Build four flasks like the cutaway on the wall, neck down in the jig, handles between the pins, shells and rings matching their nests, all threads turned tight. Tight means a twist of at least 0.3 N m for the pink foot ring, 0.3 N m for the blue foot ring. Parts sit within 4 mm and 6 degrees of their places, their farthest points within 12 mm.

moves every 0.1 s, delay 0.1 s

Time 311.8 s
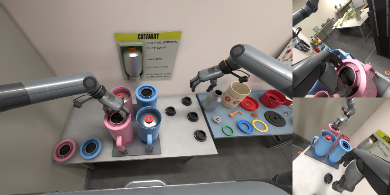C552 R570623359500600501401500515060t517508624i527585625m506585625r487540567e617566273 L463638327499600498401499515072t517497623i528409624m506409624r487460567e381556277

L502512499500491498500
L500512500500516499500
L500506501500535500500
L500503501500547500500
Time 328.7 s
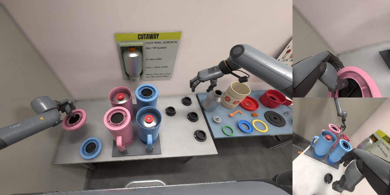C552 R570623359500600501401500515060t517508624i527585625m506585625r487540567e617566273 L393661348519598494547485413029t517478623i525432625m506432625r486458556e373572250

L537470521497493497500
L536470522497493498500
L536470522497493498500
R500500500 L537471522498493498500
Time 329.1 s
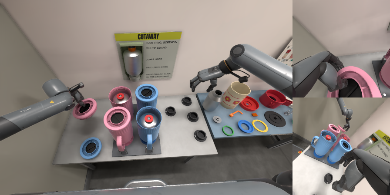C552 R570623359500600501401500515060t517508624i527585625m506585625r487540567e617566273 L409648357524597492555480419029t517478623i525432625m506432625r486458556e376574259

L537471522498492499500
L537470521497491501500e519503535
L537470521498490502500e522500537
L538470521498490504500
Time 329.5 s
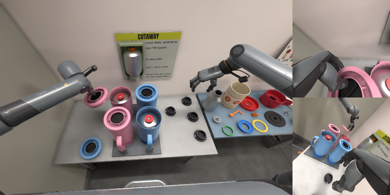C552 R570623359500600501401500515060t517508624i527585625m506585625r487540567e617566273 L425636366525596491564476427029t517478623i525432625m506432625r486458556e383576273

L538472521499490505500
L538477518500490506500
L535485514500490507500
L528499506500491507500
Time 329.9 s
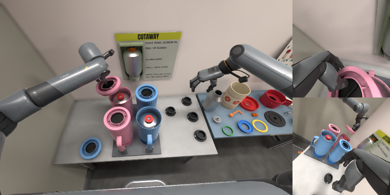C552 R570623359500600501401500515060t517508624i527585625m506585625r487540567e617566273 L441624375520598493576480438029t517478623i525432625m506432625r486458556e396576289

L520512499501492507500
L511522494502493508500
L504525491502493508500
L500521491502493507500e507507501
